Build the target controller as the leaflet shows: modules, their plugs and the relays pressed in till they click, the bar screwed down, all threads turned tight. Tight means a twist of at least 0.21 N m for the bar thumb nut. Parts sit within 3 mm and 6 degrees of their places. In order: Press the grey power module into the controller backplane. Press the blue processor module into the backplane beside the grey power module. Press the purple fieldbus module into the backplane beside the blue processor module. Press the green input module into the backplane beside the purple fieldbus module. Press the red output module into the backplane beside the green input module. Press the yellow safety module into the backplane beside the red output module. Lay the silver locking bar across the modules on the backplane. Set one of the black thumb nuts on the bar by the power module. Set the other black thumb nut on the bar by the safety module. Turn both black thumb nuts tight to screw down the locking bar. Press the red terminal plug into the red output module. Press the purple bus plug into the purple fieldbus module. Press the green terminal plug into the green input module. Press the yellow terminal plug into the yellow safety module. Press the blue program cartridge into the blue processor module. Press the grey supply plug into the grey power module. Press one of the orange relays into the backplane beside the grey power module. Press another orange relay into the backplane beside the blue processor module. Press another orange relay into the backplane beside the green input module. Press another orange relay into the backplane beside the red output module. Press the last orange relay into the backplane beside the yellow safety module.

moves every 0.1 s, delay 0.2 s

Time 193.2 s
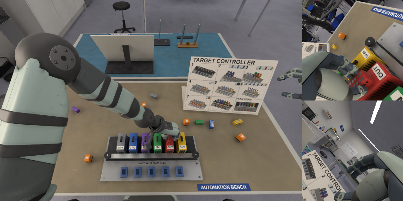C553 R604580323478577560474436572037t513514605i520564606m505564605r492534555e594515249 L519644306504600501400505493015t513475604i520449605m505447604r491464547e455538299 E500553

L499508499499501501500t506461479i496522490m499518491r500500501
L499513498498502501500t509449460i495530482m498525484
L497515497i496531482m498525484
L497517498t510450459i496529483r500500499
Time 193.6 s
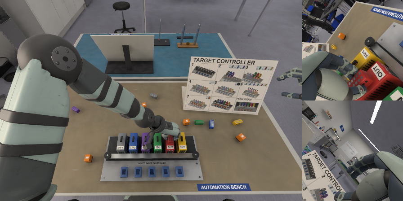C552 R604579323478577560474436572037t513514605i520564606m505564605r492534555e594515249 L520645306505600500400505495013t513474604i519449605m505448604r491464548e456539300 E500553

L497516498499500502500
Lm499524486
hold
hold
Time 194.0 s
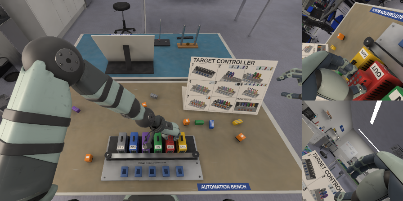C552 R604580324478577560474436572037t513514605i520564606m505564605r492534555e595515250 L520646307505600500400505495013t513474604i520449605m505449603r491464547e456540301 E500553

L497507498t509451462i495527485m499523487
L498500499t507455470i496524488m499520490r500499500
L499498499t506458474i496522489m499518491
L499496498t505460477i496521490m499517492
Lt505462479i496520491m497516492
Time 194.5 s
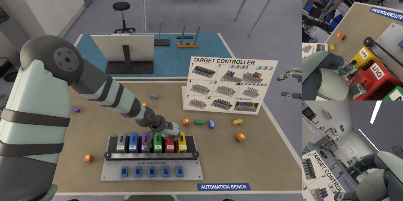C553 R604580323478577560474436572037t513514605i520564606m505564605r492534555e594515249 L519645306503600499400503495013t513475604i520449605m507448604r491464547e455539299 E500553

Lt504463481i496519492m498515493
Lt504464482i495518493
Lt504464482i493517493m503514494
Lt502472488i493513494m499510495
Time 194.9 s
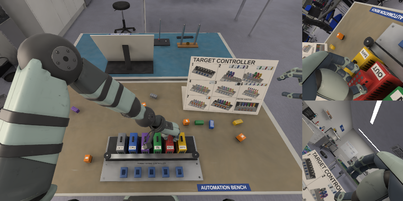C553 R604579323478577560474436572037t513514605i520564606m505564605r492534555e594515248 L519645306503600500400503494014t514476604i525450605m505449604r491463547e455538299 E500553

L499499498t500490497i499505498m499504498
L500500499t500501500i501500500m499500500
Lt500501500i502500500m499500500
L499499499m499499500
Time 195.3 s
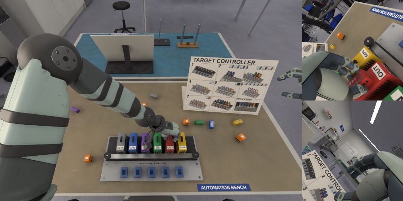C553 R604579323478577560474436572037t513514605i520564606m505564605r492534555e594515248 L520645306503600499400503495016t514477605i524449605m505448604r491463547e456539299 E500553

L499499500501500500500t500500499i501499499
L498497500t500502499i501497499m500497499
L497487500t500505499i499492499m500493500r500501503
L493476501t499507500i497490500m501490501r500501504
